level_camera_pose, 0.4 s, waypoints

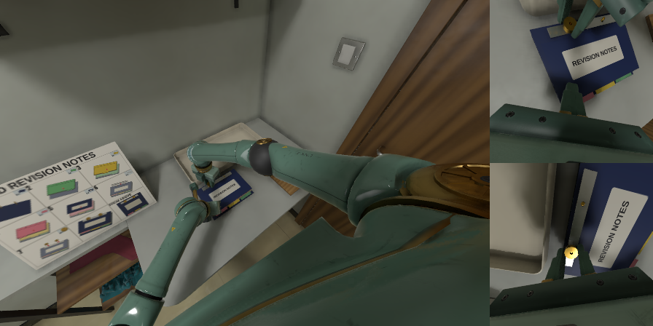R -164 640 415, 0 100 0, 89 0 -46, 24. L -133 644 301, 13 86 49, 98 -18 5, 0. Base. Head -31 50. Camera 681, 0 77 64, 100 0 0
R459660354500600500589500454024 L467661325513586549598482505000 B500500500 E500500

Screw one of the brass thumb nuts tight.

R459660354500600500526500404000 L467662325513586549598482505000
